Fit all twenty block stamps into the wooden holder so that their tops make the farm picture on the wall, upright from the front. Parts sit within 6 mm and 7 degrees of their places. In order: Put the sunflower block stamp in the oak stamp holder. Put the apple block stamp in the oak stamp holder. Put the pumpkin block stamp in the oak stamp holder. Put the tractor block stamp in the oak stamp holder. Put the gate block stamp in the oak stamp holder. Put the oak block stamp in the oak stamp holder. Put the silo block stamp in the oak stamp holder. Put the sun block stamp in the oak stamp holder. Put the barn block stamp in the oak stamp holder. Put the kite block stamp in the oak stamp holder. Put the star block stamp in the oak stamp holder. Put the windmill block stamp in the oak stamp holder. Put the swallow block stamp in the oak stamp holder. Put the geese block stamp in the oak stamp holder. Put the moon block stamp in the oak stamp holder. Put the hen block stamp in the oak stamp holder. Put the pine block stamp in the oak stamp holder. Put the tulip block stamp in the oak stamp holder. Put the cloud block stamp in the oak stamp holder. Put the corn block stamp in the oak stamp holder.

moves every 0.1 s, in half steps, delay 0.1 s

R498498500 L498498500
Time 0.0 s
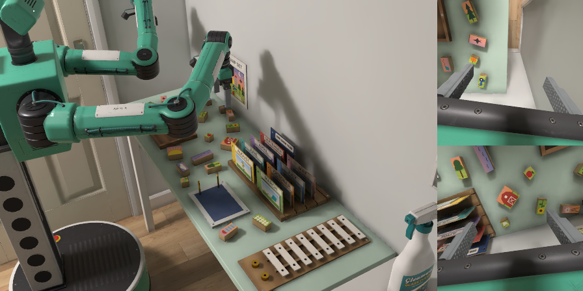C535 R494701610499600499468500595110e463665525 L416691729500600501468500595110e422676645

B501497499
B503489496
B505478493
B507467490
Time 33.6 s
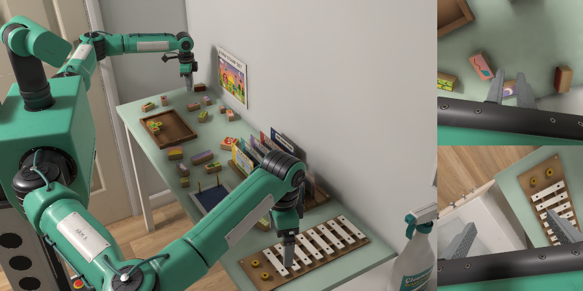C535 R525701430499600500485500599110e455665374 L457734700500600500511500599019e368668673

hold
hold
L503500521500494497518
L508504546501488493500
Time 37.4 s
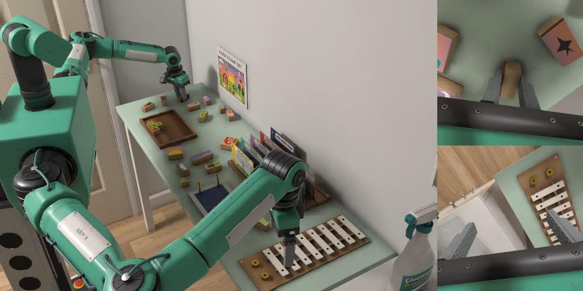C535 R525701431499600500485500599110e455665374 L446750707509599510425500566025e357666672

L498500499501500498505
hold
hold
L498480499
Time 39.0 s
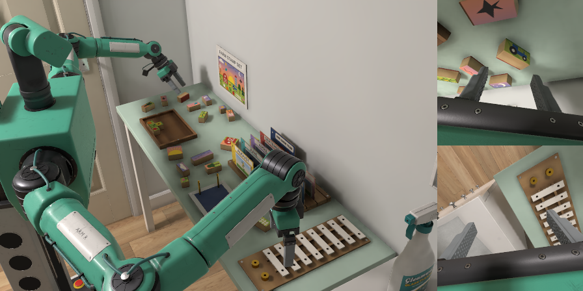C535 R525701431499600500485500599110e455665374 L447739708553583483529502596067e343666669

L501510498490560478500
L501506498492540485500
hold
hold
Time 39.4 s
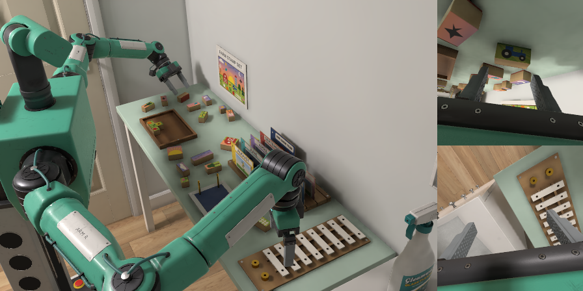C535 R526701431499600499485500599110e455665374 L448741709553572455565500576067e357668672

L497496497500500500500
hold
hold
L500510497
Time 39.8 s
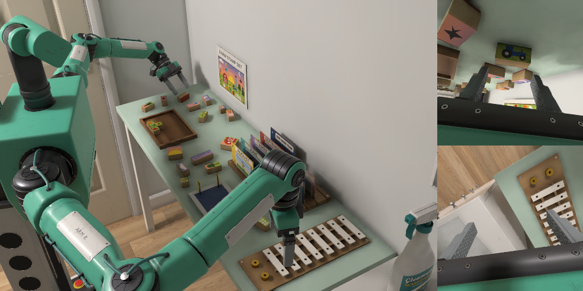C535 R525701431499600500485500599110e455665374 L448741709552572454566500575067e358668672

L501528496502502501500
L501534496
L500530497
L497520497
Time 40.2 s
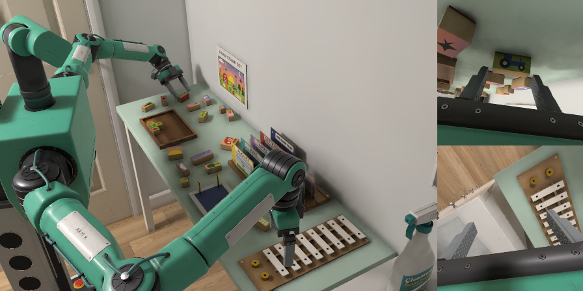C535 R525701431499600500485500599110e455665374 L448746708551572454567500575067e361669672

L498510499501500498480
hold
hold
hold
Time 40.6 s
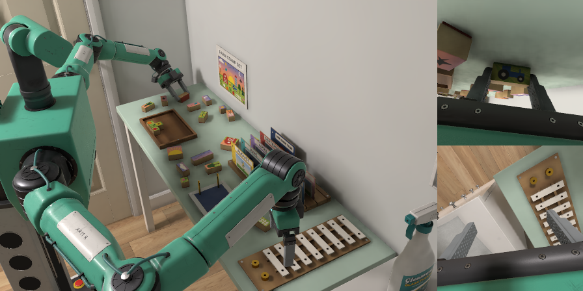C535 R525701431499600500485500599110e455665374 L448750708552572454567500575055e362669672

hold
L498492499
L498482499500500500490
L498478496511500515500
L498480496528500532500
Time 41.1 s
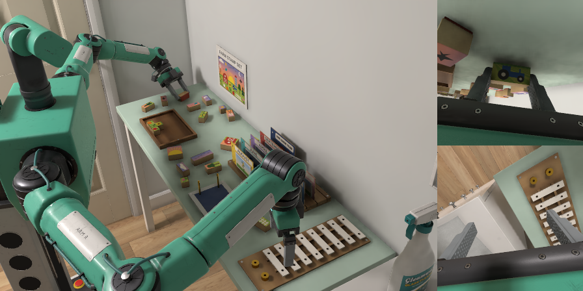C535 R526701431499600499485500599110e455665374 L448748709551573455567500575054e362669672

L498484496541500545500
L497490500547500553500
L499494502552500559500
L499496502559500567500
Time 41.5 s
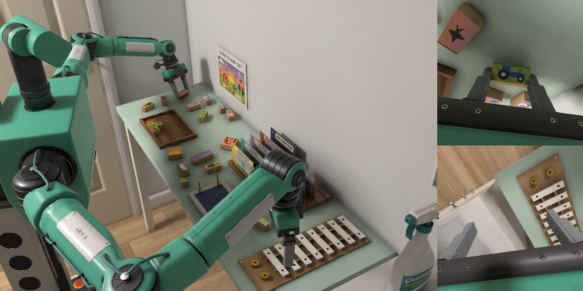C535 R525701431499600500485500599110e455665374 L448746708520596481567500574054e359668672

L497498500565500572500
L497502500569500576500
L497506500566500574500e627502494
L498510499555500562500
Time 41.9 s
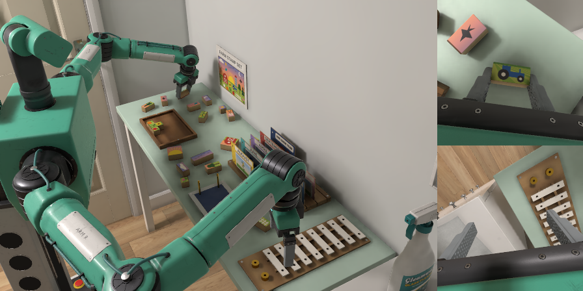C535 R526701431499600500485500599110e455665374 L448746709469591528567500575054e375668673

L498512499541500545500
L494518498521500525500
L496516499
hold
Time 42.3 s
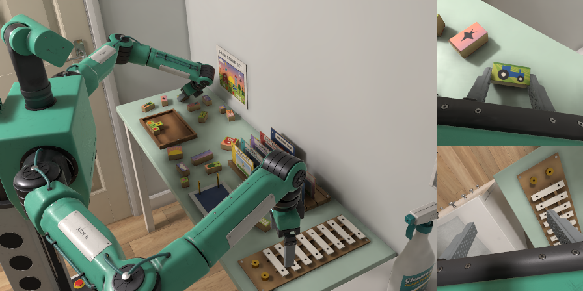C535 R526701431499600500485500599110e455664373 L448749709446569548567500575054e393670670

hold
hold
hold
L498498499500500500510
L498498499500500500504
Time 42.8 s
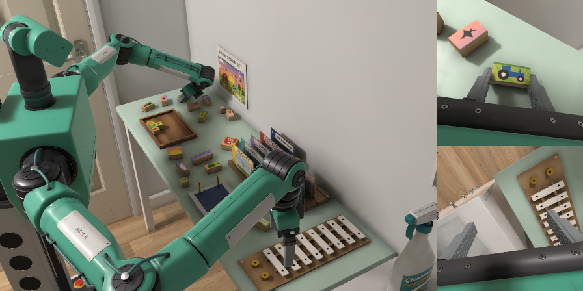C535 R526701431499600500485500599110e455664373 L448750709446569548567500575054e394671670

hold
hold
L498490499
L498460499
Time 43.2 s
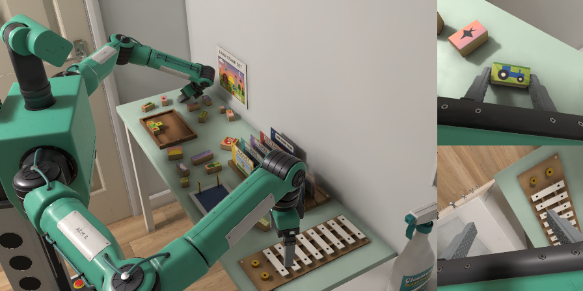C535 R526701431499600500485500599110e455664373 L448750709446569548567500575058e394671670

L496436499500494497500
L491446495493478489500
L490470494487458481500
L484484494483438473500e495492503
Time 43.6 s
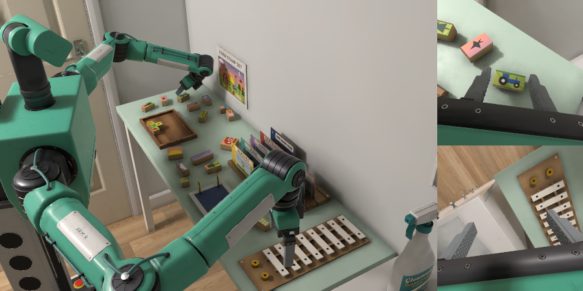C535 R525701431499600500485500599110e455664373 L447740708445574539558499582058e390668671

L485490496485424464479
L496492499491420461500
L505496504495420459500
L512498507502420457500
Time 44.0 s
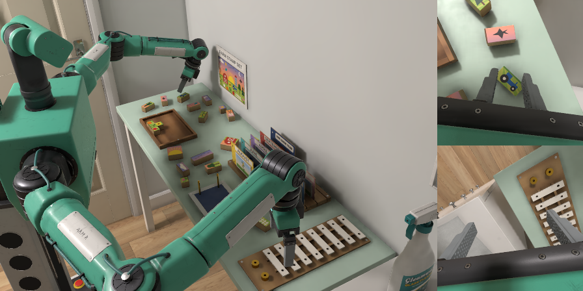C535 R525701431499600500485500599110e455665373 L445738708456590503505499600037e386667672

L514498509508420460500
L515504507514420462500
L515512507520424464500
L510514506519436471500
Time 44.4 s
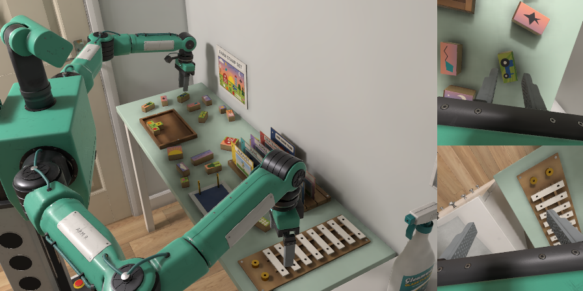C535 R525701431499600500485500599110e455665373 L449740710487599493447499585037e376668673

L507510504514454480500
L504504501509476489500
hold
hold
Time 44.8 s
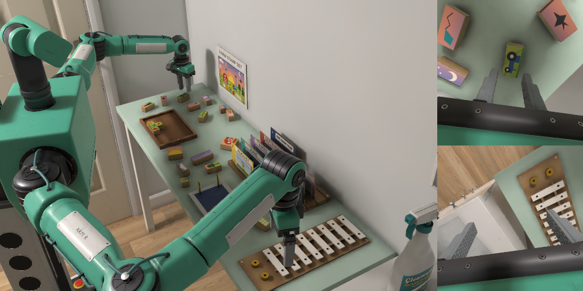C535 R525701431499600500485500599110e455665374 L450742711500600500425500566037e367668673

L498502499
L497522500
L497540500500498500500
L497532497
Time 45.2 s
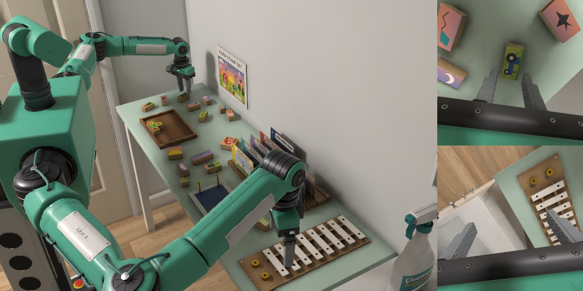C535 R525701431499600500485500599110e455665374 L450746711500600500425500566037e368668673

L498512499500500500482
L498500499
hold
hold
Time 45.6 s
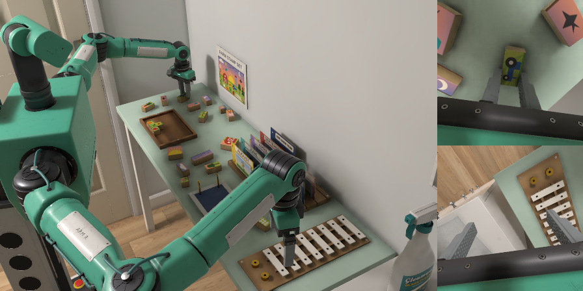C535 R525701431499600500485500599110e455665374 L450749711500600500425500566027e369669673

L498492499
L498462499
L497432495500502500490
L492430472500518500500
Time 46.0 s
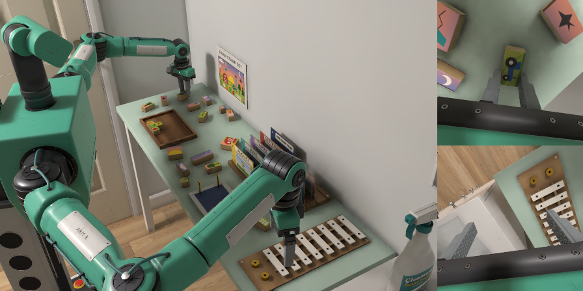C535 R526701431499600499485500599110e455665374 L450744711500600500425500566026e368668673

L488448446500538500500
L481470416500560500500
L478486393500576500500
L474496382499584502500
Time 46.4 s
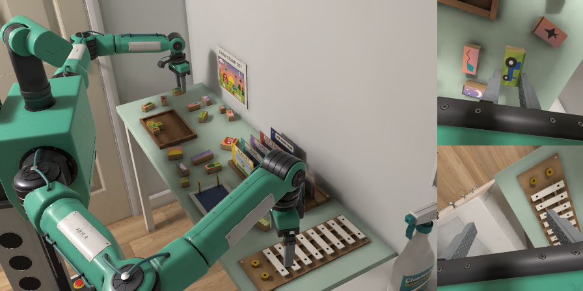C535 R525701431499600500485500599110e455665374 L447735698500600500451500587026e360667672

Re504500501 L474498379499586502500e461506494
L474500379500588500500e468508494
Re504500501 L474498379500588500500e475504495
L472498378499588502500e487498494
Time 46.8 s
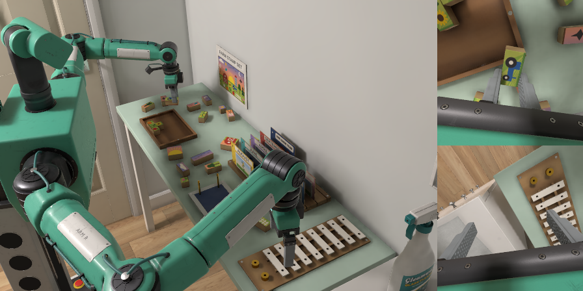C535 R526701431499600500485500599110e455665374 L442735672501600501514499599026e350667670

L475500377499586502500e495498496
L475502377499586502500e503500500
L475502383499584502500e510500503
L479508404500568500500e516500503
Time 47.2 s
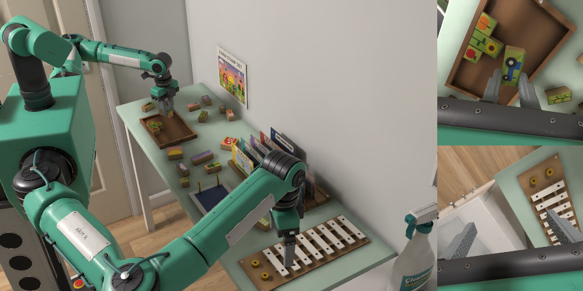C535 R525701431499600500485500599110e455664374 L436735646500600500572500570026e347667670

L484516432500548500500e517500504
L491514464499526502500e515500504
Le509500502
hold
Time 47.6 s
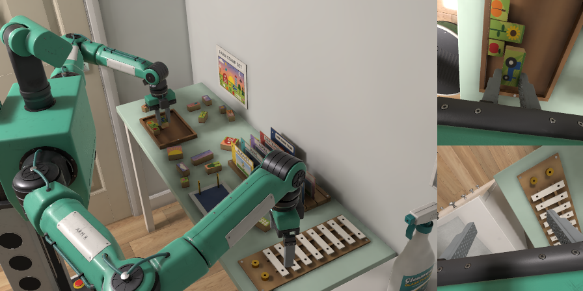C535 R526701431499600500485500599110e455664374 L434737633500600500589500545026e350667670

hold
L498498499
hold
L498504499
L497514500
L497520500
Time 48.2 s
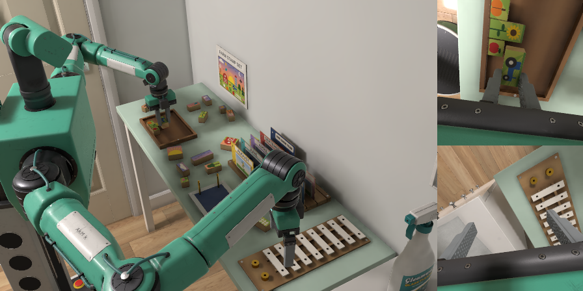C535 R526701431499600500485500599110e455664374 L434738633500600500589500545026e350667670

L498522499
L498524499
L494528501
L493524499
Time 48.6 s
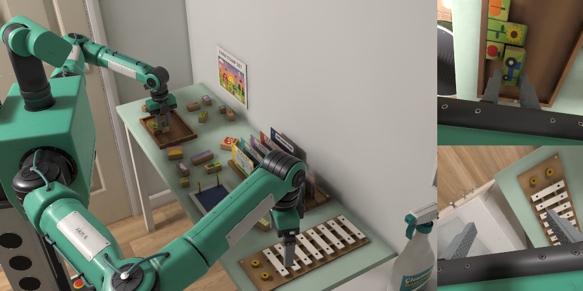C535 R526701431499600500485500599110e455664374 L434743633499600500589500545026e351667671

L496518499
L498510499
L498502499
hold
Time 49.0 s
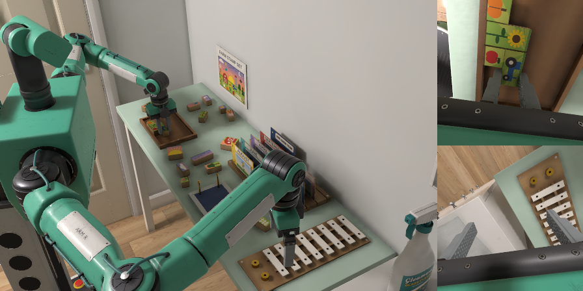C535 R525701431499600500485500599110e455664374 L433747634499600500589500545026e352667671

hold
L498500499498500499510
L498500499498500499504
hold
hold
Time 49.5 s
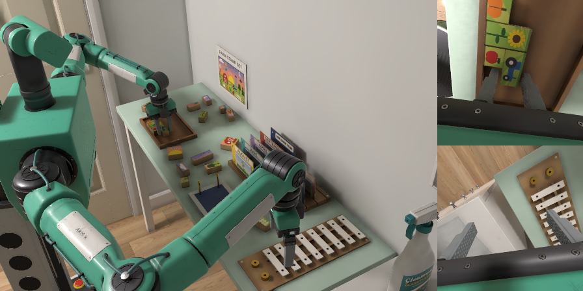C535 R526701431499600500485500599110e455664374 L433748634500600499589500545031e351667671

L497486500
L497464500
L506454487
L521456465500498500500
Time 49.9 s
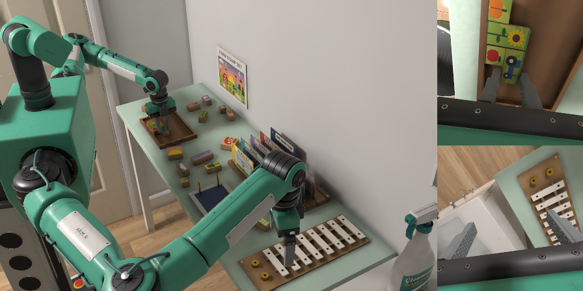C535 R526701431499600500485500599110e455664374 L433744634500600499589500545030e350667670

L540466437500496500500
L556478411500496500500
L565486398500494500507e643502507
Re503508503 L569488393500494500500e653496498
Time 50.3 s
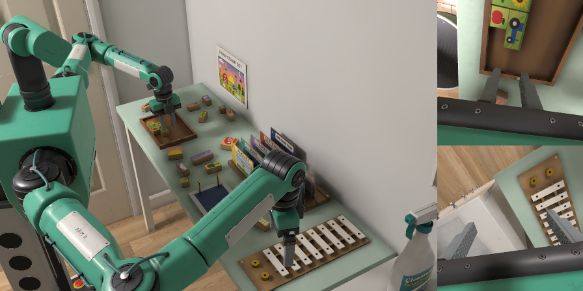C535 R525701431499600500485500599110e455664374 L441737621500600500588500547030e365667673

L567486395500494500500
L566486393500494500500
L564486392498494499500
L566486393498494499500e639496449
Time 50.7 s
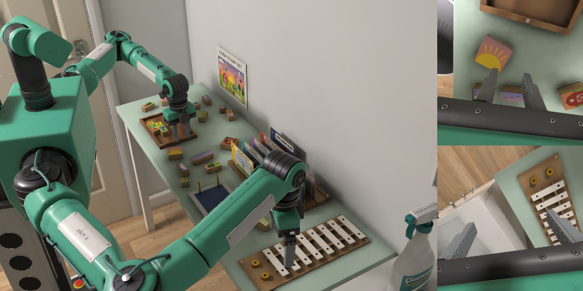C535 R526701431499600500485500599110e455665374 L456734598499600501586500551037e398667669

L567488395498494499500e632492439
L567486395498494499500
L565486395498494499500
L565488395498494499500
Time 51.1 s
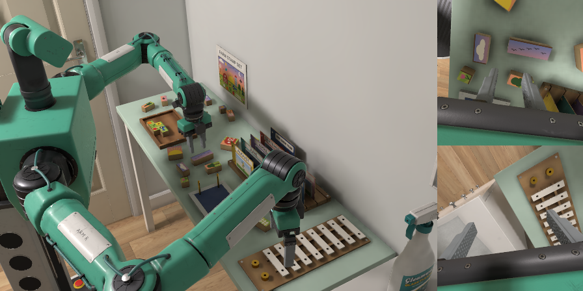C535 R526701430499600500485500599110e455665374 L471732575500600500583500555037e427666656

L566488396498494499500e597498412
L566488396498496499500e589494403
L566494396498496499500e581496401
L566504396500494500500
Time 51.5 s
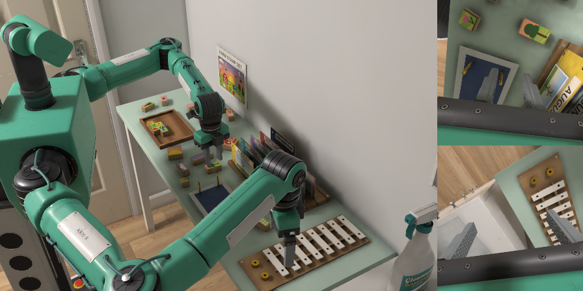C535 R526701430499600500485500599110e455665373 L486729552500600500581500559037e448665636

L566510396498494499500
L565516398498494499500
L565518401498494499500
L566520399498494499500e540514387
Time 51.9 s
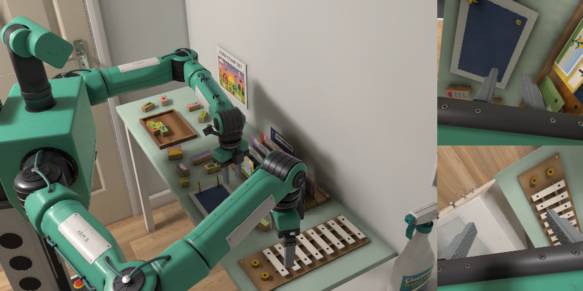C535 R526701430499600500485500599110e455665373 L501732529499600500578500562037e462667613

L568520400500494497500
L568520400500494497500
L558522413
L544524435498496499500
